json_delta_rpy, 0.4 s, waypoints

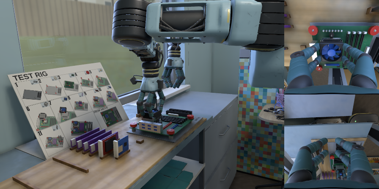R 503 -205 136, 0 13 -99, -100 2 0, 17, tips 19 -17 131, 19 16 132, -19 17 131, -19 -17 131. L 452 74 88, 2 0 -100, 1 -100 0, 48, tips 19 31 130, 19 -33 131, -19 -33 130, -19 32 130. Base. Camera -4 783 342, 56 -80 -22, -82 -56 -5

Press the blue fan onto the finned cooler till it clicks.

{"right": {"position": {"x": 2.6, "y": 0.0, "z": -1.2}, "rotation": {"roll": -0.1, "pitch": 0.2, "yaw": 0.0}, "thumb": {"thumb_x": -0.1, "thumb_y": 0.6, "thumb_z": 0.8}, "index": {"index_x": 0.0, "index_y": -0.4, "index_z": -0.7}, "middle": {"middle_x": 0.0, "middle_y": 0.4, "middle_z": 0.1}, "ring": {"ring_x": 0.0, "ring_y": 0.1, "ring_z": 0.0}}, "left": {"position": {"x": 0.0, "y": 0.2, "z": -1.7}, "rotation": {"roll": -0.4, "pitch": 0.3, "yaw": 0.0}, "grip": 0.30, "thumb": {"thumb_x": 0.0, "thumb_y": -30.0, "thumb_z": -11.0}, "index": {"index_x": 0.0, "index_y": 46.0, "index_z": -22.0}, "middle": {"middle_x": 0.0, "middle_y": 46.0, "middle_z": -22.1}, "ring": {"ring_x": 0.0, "ring_y": -45.0, "ring_z": -22.0}}}
